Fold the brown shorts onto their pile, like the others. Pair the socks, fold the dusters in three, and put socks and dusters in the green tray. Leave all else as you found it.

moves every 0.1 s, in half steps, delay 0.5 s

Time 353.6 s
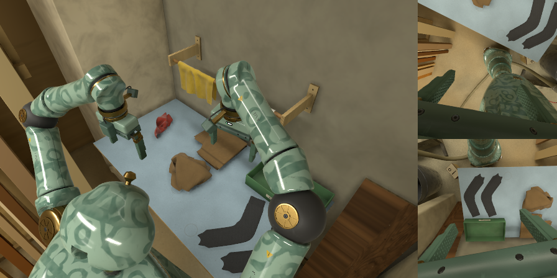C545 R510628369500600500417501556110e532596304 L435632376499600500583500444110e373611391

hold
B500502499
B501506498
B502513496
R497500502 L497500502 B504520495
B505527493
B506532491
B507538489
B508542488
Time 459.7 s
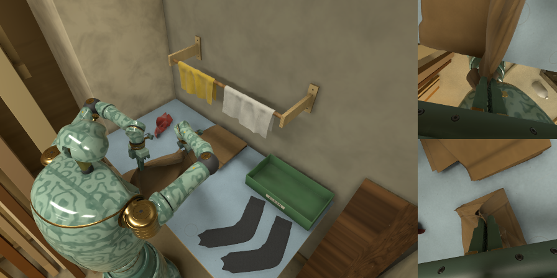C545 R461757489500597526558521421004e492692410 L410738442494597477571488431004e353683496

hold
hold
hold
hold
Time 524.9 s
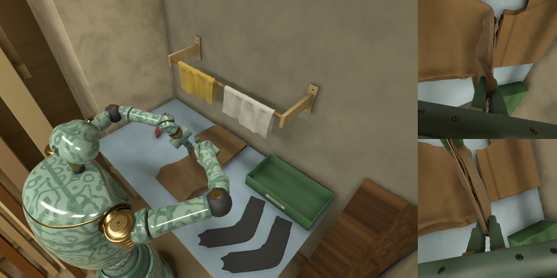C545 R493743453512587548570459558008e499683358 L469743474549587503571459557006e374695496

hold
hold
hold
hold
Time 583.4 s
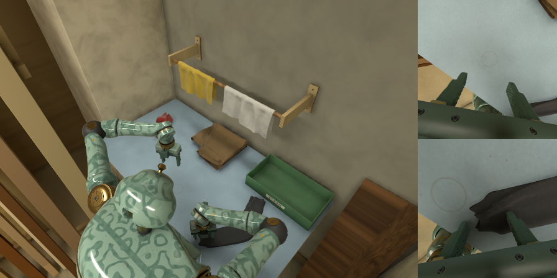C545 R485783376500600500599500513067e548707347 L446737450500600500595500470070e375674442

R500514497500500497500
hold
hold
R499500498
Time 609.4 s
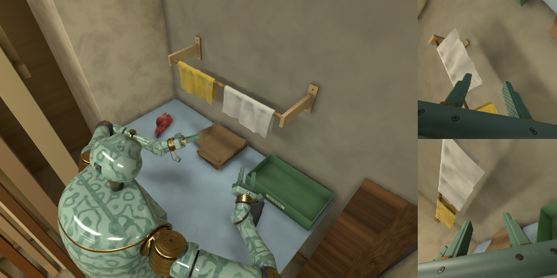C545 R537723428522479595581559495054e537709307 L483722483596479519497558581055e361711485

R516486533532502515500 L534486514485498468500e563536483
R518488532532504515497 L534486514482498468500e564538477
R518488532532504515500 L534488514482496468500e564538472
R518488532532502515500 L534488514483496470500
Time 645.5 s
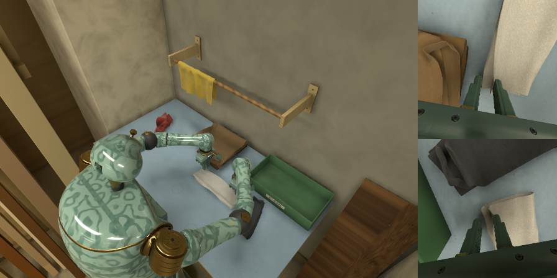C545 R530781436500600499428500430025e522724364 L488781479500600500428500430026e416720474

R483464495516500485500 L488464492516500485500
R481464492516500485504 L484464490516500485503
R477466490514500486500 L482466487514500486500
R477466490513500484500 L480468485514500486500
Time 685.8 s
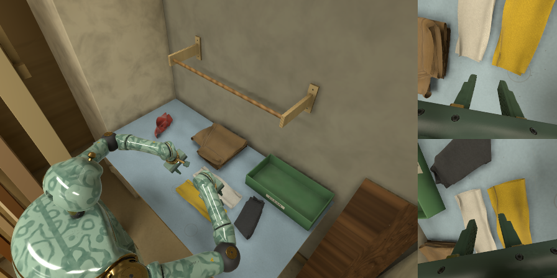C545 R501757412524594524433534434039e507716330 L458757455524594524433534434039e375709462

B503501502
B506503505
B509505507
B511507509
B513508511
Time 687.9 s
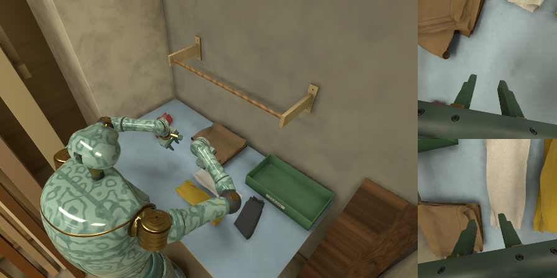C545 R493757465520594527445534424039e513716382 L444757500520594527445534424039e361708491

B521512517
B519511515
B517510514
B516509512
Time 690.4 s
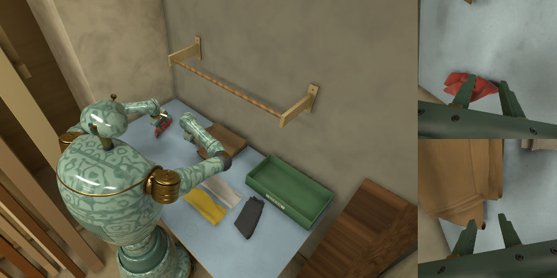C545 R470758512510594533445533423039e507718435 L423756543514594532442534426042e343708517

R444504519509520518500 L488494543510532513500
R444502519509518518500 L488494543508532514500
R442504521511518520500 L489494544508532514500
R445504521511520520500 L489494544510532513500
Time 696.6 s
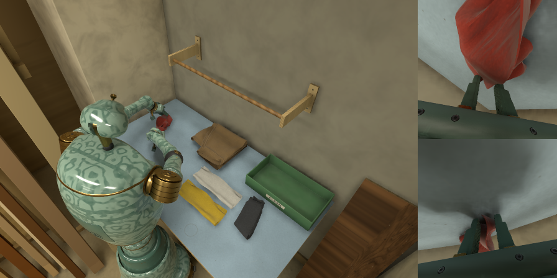C545 R403785551482569570402494481026e449732451 L416779599543581539411531534026e371714511

hold
hold
L499500498
R500500497500500500495 L499500498500500500496
hold
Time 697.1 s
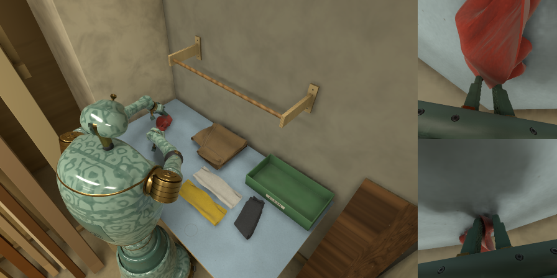C545 R403785550482570570402494481020e449732451 L416779599543581539411531534020e371714511

hold
R500498500
hold
hold
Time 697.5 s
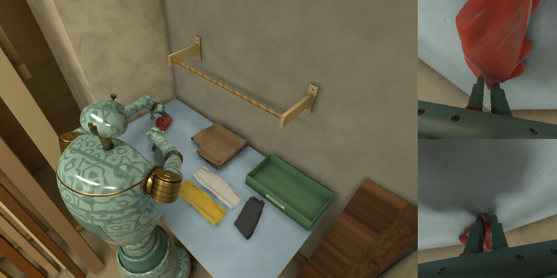C545 R403785551482570570402494481007e449732451 L416780599543581539411531534008e371714511

hold
hold
hold
R497500500
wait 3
R500498500500500500495 L500498500500500500495
hold
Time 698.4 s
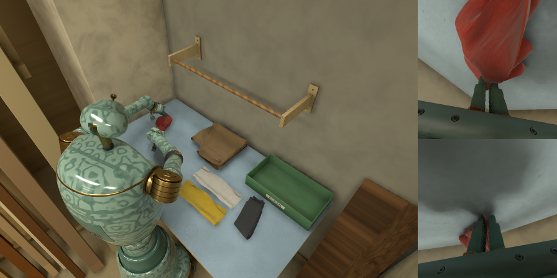C545 R403785551482570570402494481007e449732451 L416780599543581539411531534008e371714511

hold
hold
hold
hold
hold
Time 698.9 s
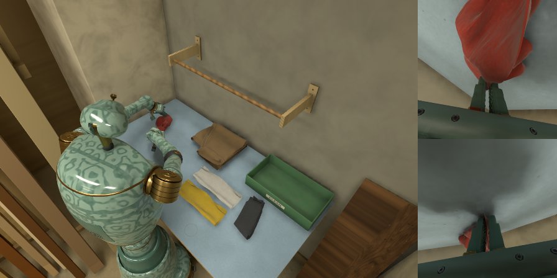C545 R403785551482570570402494481002e449731451 L416779599543581539411531534003e371714511

R503488490499500498500 L500488500500496503500e456514509
R505476483498498497500 L498482494498494504500e427522515
R508464478497496492500 L494472487498490507500e426514513
R510452471494496489500 L494460479497486510500e439498510
R515442465491496489500e542490502 L494454474497482512500
R517438461490496487500 L493452469497480512500
R518440462492494486500 L491450469497480512500
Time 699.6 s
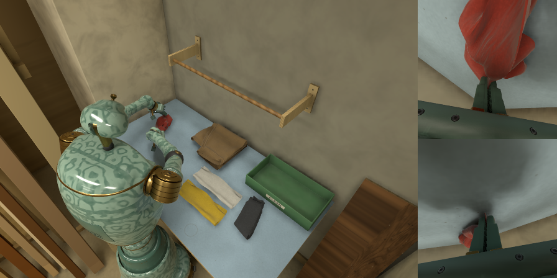C545 R403784550483570569402494481002e450732451 L417778599541582540410530532003e368715512

R521440463492494486500 L489448470496480511500
R523440461490492487500 L491448469493480508500
R524440460489488486500 L493448465492476499500
R526444459490484485500 L493448462492474493500
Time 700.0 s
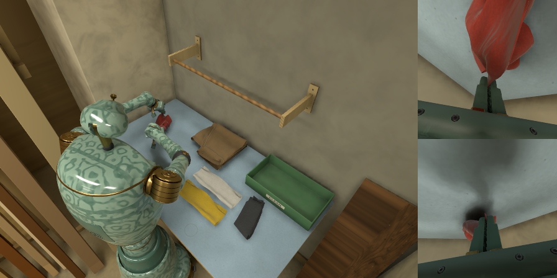C545 R406773543486574565402501478002e459732451 L415770594531585542405523522003e354715514

R525442457490482485500e536470507 L493446462490474490500
R526442456489482483500 L492444461490474490500
R529442456489484483500 L490444459490472490500
R529444456489484486500 L489444458490472490500
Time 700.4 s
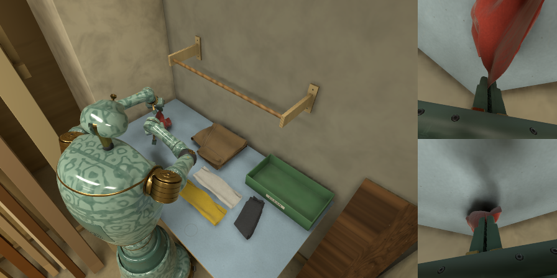C545 R411761535490579560404508472002e466730451 L413760588519588543402517507003e348711516

R532444457489484486500 L489446458490474490500
R533444458489484486500 L488446456490474490500
R534446460490482485500 L488448453490472490500e476464502
R534448463489482483500 L488448453490472490500
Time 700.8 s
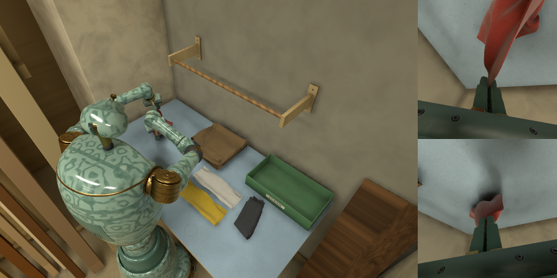C545 R416749526492584554410517460002e474725452 L411749579516590541404524487003e342707517

R535450464488484484500 L490448452490474490500
R535452470489484486500 L490450449490476490500
R536452471490484487500 L489452448490476490500
R534454473490486487500 L489454445491476492500
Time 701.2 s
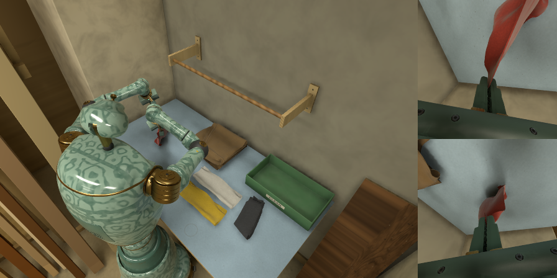C545 R424737517495588547418523448002e481717453 L408737570515591539410529467003e337702517

R536456474492486486500 L489456445491476492500
R534456475492486486500 L489456442491476492500
R534456475492486486500 L488456440490478490500
R535458477491486489500 L487458436490478490500
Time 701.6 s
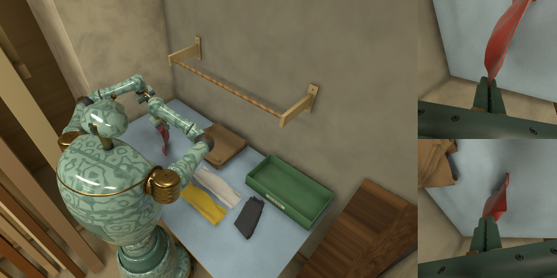C545 R432726509500592540429528435002e490703453 L405726559514592535422532447003e330693517

R537460478491484489500 L489458435491476492500
R535462480492486486500e517464486 L490460433489476493500
R536462481492486486500 L489460432488478492500
R530466483493488488500 L487464439491480492500
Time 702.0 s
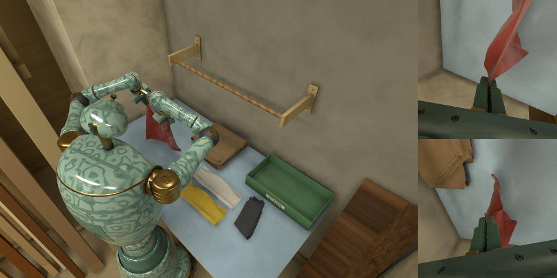C545 R440717504506594534439531427002e495692451 L402717547514593533434533433002e326686515

R523474487495490491500 L491472451493484495500
R515486493495494494500 L495482468495490497500
R509494498
hold
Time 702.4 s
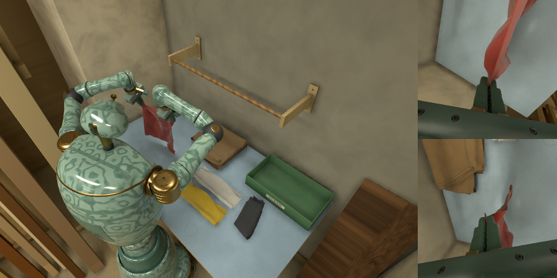C545 R447710501510595530449531420002e498686449 L400710535514594530447533422002e323679514

hold
L500498497
hold
hold
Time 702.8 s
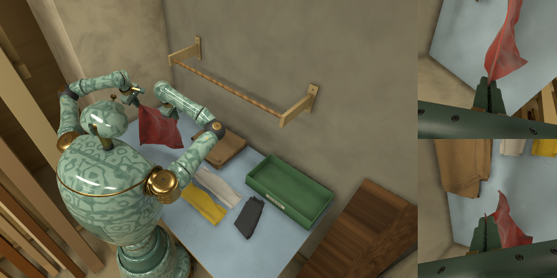C545 R451705499514595527456531416002e500680446 L398705526514595528456531416002e320674512

hold
hold
hold
hold
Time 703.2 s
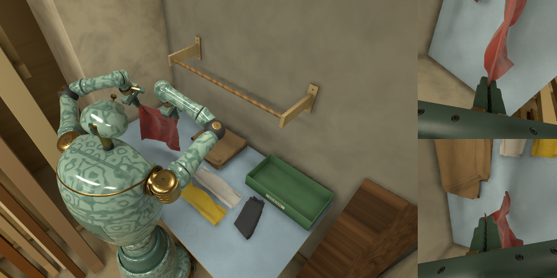C545 R451705499514595527456531416002e500679446 L398705526514595528456531416002e320673512

hold
hold
hold
hold
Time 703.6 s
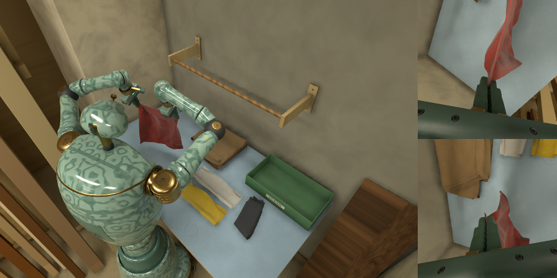C545 R451705499514595527456531416002e500679446 L398705526514595528456531416002e320673512

hold
hold
hold
hold
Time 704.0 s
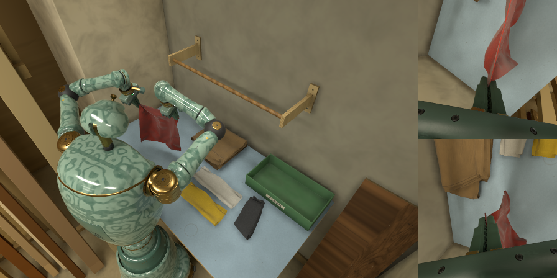C545 R451705499514595527456530416002e500679446 L398705526514595528456531416002e320673512

hold
hold
hold
hold
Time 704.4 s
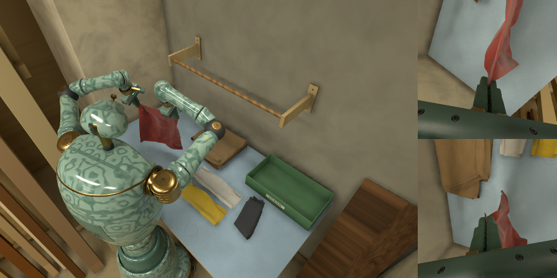C545 R451705499514595527456530416002e500679446 L398705526514595528456531416002e320673512

hold
hold
hold
hold
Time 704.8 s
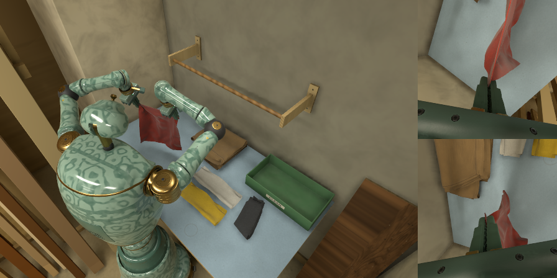C545 R451705499514595527456531416002e500679446 L398705526514595528456531416002e320673512

hold
hold
hold
hold
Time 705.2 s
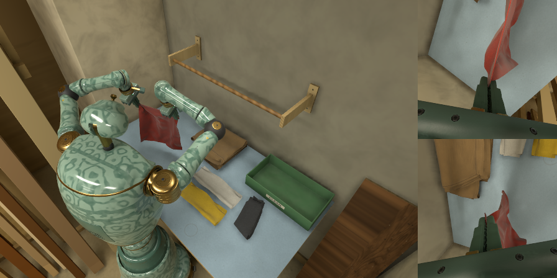C545 R451705499514595527456531416002e500679446 L398705526514595528456531416002e320673512

hold
hold
hold
hold
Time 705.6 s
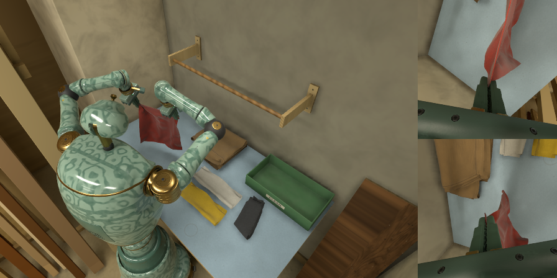C545 R451705499514595527456531416002e500679446 L398705526514595528456531416002e320673512

hold
hold
hold
hold
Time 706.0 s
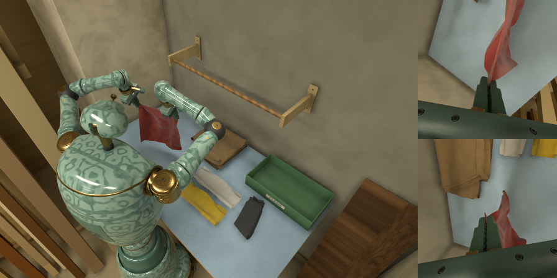C545 R451705499514595527456531416002e500679446 L398705526514595528456531416002e320673512

hold
hold
hold
hold
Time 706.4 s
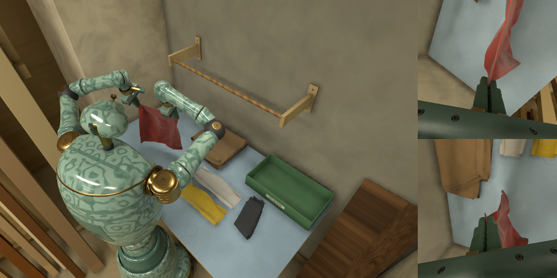C545 R451705499514595527456531416002e500679446 L398705526514595528456531416002e320673512

hold
hold
hold
hold
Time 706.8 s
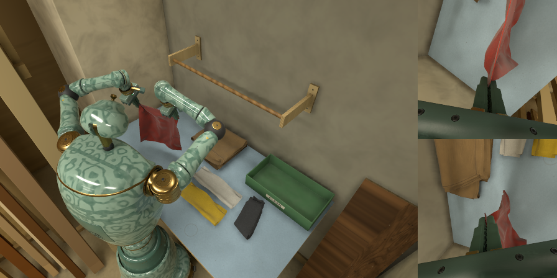C545 R451705499514595527456531416002e500679446 L398705526514595528456531416002e320673512

hold
hold
hold
hold
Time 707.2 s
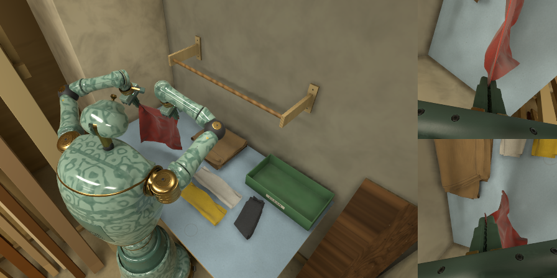C545 R451705499514595527456531416002e500679446 L398705526514595528456531416002e320673512

hold
hold
hold
B499500500
B491503500
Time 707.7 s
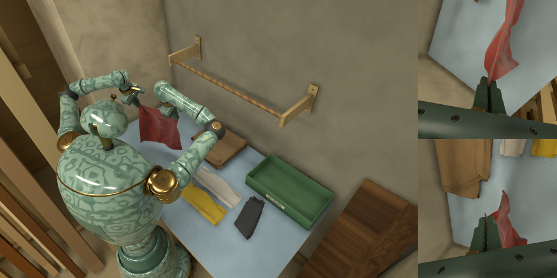C545 R451705499514595527456530416002e500679446 L398705526514595528456531416002e320673512

B477508500
B463512500
B456514500
B455515500
B461513499
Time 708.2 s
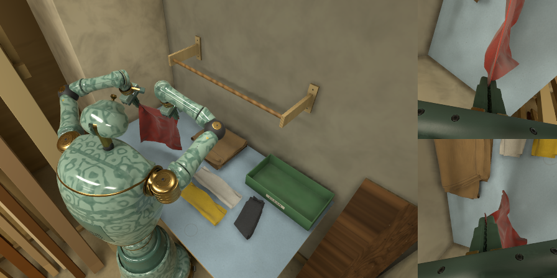C545 R451706499514595527456530416002e500679446 L398705526514595527456531416002e320673511

B472509499
B487504500
hold
R505502503
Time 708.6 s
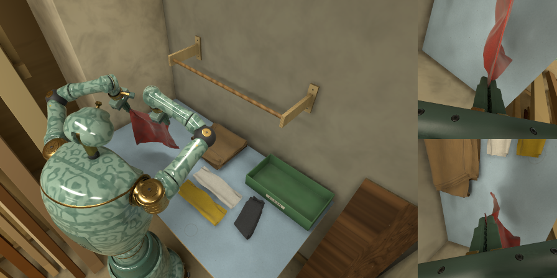C545 R439705486514595527456531416002e490679436 L385705513515595528456531416002e310673502

hold
hold
R496496495502498499500
hold
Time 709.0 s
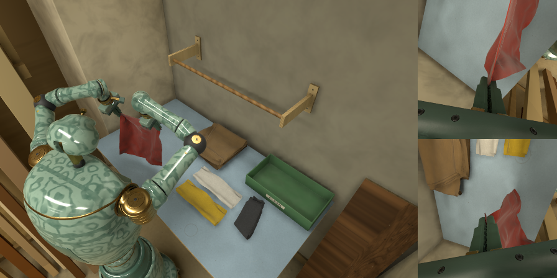C545 R431705479515595527456531416002e481679427 L378705506515595528456532416002e301673493

hold
hold
hold
hold
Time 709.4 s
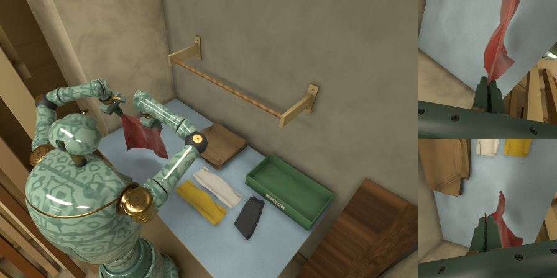C545 R432705479514595527456531416002e481679427 L379705507514595528456531416002e301673493

hold
hold
hold
hold
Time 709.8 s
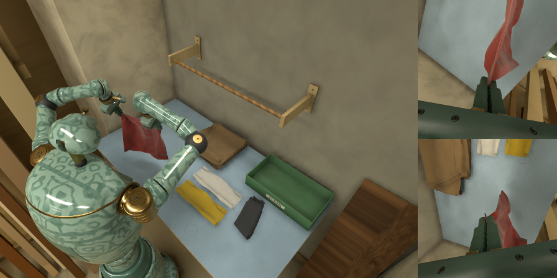C545 R432705480514595527456531415002e481679427 L379705507514595528456531416002e301673493

hold
hold
hold
hold
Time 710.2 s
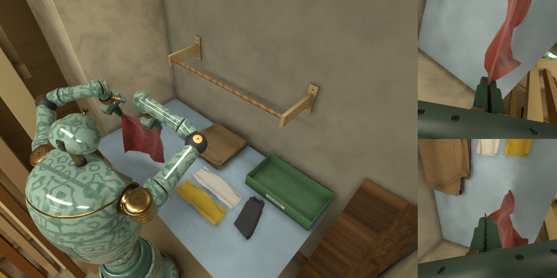C545 R432705480514595527456531415002e481679427 L379705507514595528456531416002e301673493

hold
hold
hold
hold
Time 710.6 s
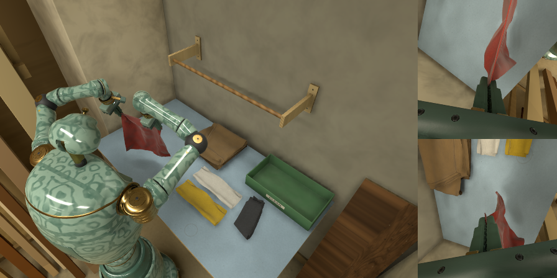C545 R432705480514595527456531415002e481679427 L379705507514595528456531416002e301673493

hold
hold
R499500493 L499500493
R500502487e508488491 L500502487
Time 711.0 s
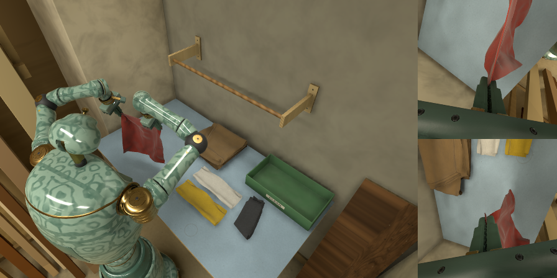C545 R432705480514595527456531415002e481679427 L379705507514595528456531416002e301673493

R499502480498500501500e511488488 L499504480498500501500
R500504474e513490487 L498504476
R502506473e516490485 L500504474
R502504473498500501500e513492487 L500504474497500500500
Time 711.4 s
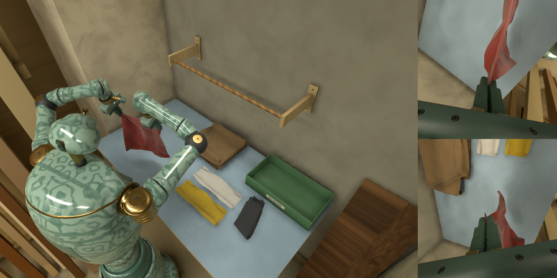C545 R432705480514595527456531415002e481679427 L379705507514595528456531416002e301673493

R500504474 L500506474
R500504474497500500500 L500504474498500501500
R500506474496500501500 L499504473498500501500
R502504473 L500504474498500501500
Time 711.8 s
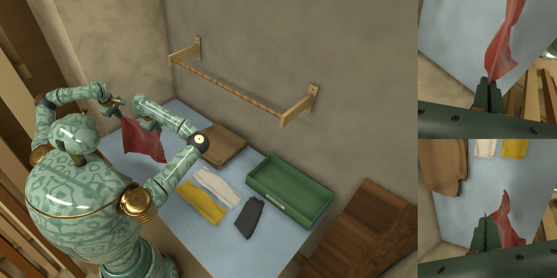C545 R432706475514595527456530415002e483677425 L379706503514595527456530416002e301673493

R500504474 L500506474
R500504474498500501500 L500504474496500501500
R499504473 L500504474
R499504473 L500504474
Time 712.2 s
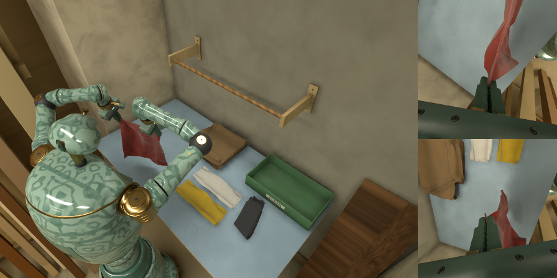C545 R432708470514596525456529415002e486676423 L379708497513596526456529415002e301672492

R500506474498500501500 L500506474498500501500
R502506473 L500504474
R502506473496500501500 L500504474498498501500
R500504474 L500504474
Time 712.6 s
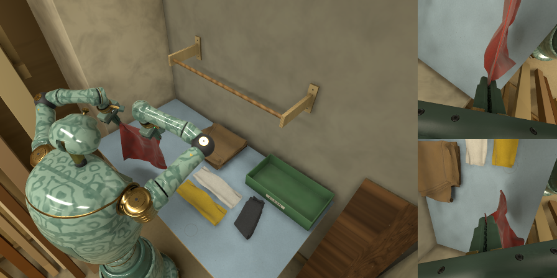C545 R432709464513596524456527415002e489675420 L379709492513596524455527415002e302670492

R500504474 L500506474497500500500
R500504474498498501500e511508491 L498504476
R499504480 L499502480498500501500
R500502484498500501500 L500502484
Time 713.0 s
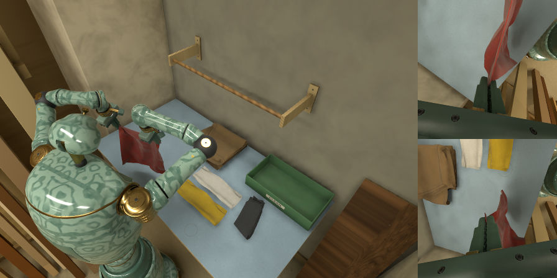C545 R433710458512597523455526414002e491674417 L379710486512597523456526414002e303669492

L500502490498500501500
R499500496
hold
hold
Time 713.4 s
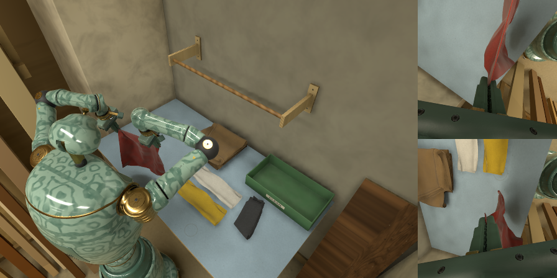C545 R433711454511597522456525414002e492675416 L379711482512597522456525414002e304668492

hold
hold
hold
hold
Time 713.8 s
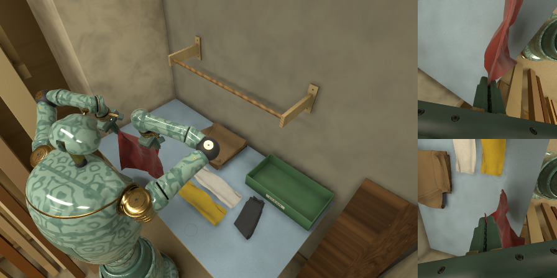C545 R433711453511597522455524414002e493675415 L379712480511597521455524414002e305667492

hold
R503508508 L503508508
R508518514 L507516515
R513526523 L510526523502500499500
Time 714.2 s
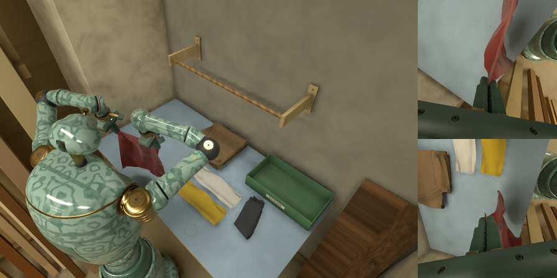C545 R433712453511597522455524414002e493675415 L379712480511597521455524414002e305668492

R517532528503500498500 L514532527
R517536530505500496500 L517536530506500498500
R518536532508500497500 L516536533508500497500
R518534532508500497500e502552503 L516534533508500497500
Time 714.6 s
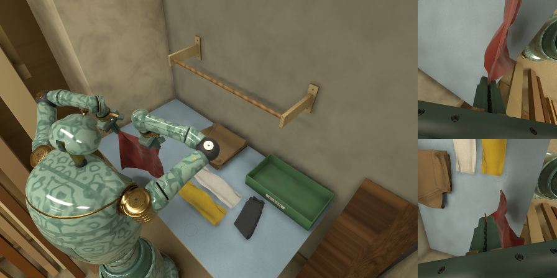C545 R433713454511597521456524414002e493677416 L380713482511597521455524414002e305669493

R519534531506500495500 L515534532508500497500
R518536529506500495500 L517534530508500497500
R517536530508500497500 L515536532506500495500
R517536530506500498500 L515536532505500496500
